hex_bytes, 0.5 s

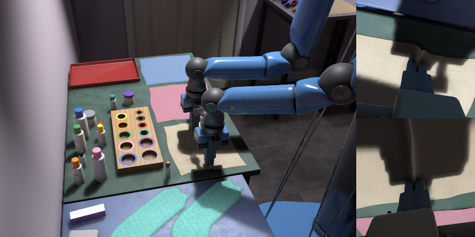R 63 749 970, 0 100 0, -97 0 -23, 2. L 102 751 787, -1 100 0, -97 -1 -23, 2. Base. Camera 1565, 0 60 80, 100 -1 0

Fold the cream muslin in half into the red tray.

8027F36B2800800800FFF7FB7FD69F800800800FE6800800800
